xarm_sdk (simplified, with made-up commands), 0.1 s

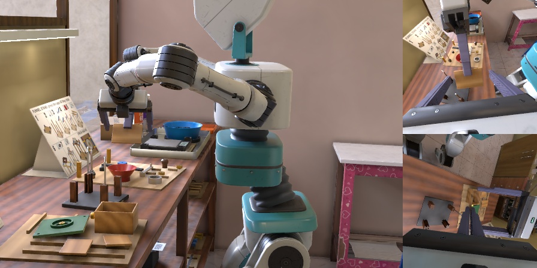R 405 -17 256, 0 63 -78, 1 78 63, 4. L 400 11 260, 0 -77 -64, -100 -1 0, 116. Base. Camera 180 1709 573, 0 -98 -19, -100 -1 3
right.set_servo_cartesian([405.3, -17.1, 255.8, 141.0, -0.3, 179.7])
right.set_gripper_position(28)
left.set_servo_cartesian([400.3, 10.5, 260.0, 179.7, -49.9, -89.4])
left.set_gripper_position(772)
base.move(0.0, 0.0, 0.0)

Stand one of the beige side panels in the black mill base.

right.set_servo_cartesian([425.4, -11.5, 271.5, 146.7, -0.9, 177.6])
right.set_gripper_position(2)
left.set_servo_cartesian([400.1, 25.5, 260.3, 180.2, -47.9, -89.8])
left.set_gripper_position(546)
base.move(0.0, 0.1, 0.0)
